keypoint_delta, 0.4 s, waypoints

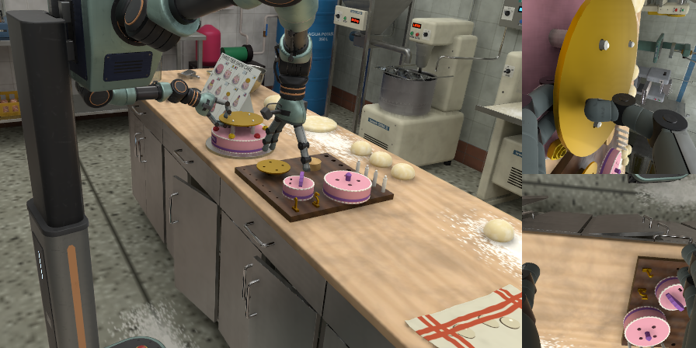R 91 460 1134, 0 100 0, -59 0 81, 126, tips 0 -75 146, 12 74 147, -12 74 147. L -82 596 1845, 86 44 27, 41 -90 14, 5, tips 0 -10 121, 12 -32 148, -12 -32 148. Base. Camera 727, 2 41 91, 100 -6 0

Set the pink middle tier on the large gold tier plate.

R500500500500500501500500501 L495499499499503500503495501t500500499i500500499m500500499 B500500500
